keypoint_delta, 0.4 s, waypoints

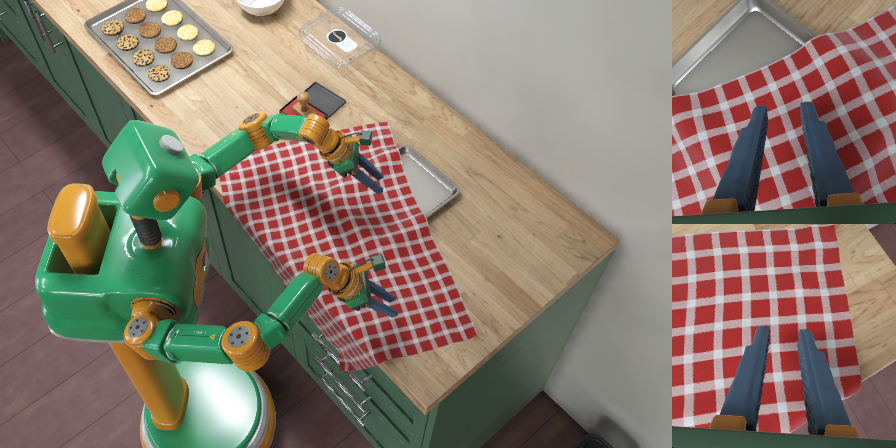R 82 1457 771, 61 79 7, 11 1 -99, 24. L 64 1441 1082, 60 80 -2, -5 2 -100, 28. Camera 2439, -2 83 56, 100 2 0

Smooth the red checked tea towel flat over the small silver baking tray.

R475498520461525490457526490 L512515413480504474498505472
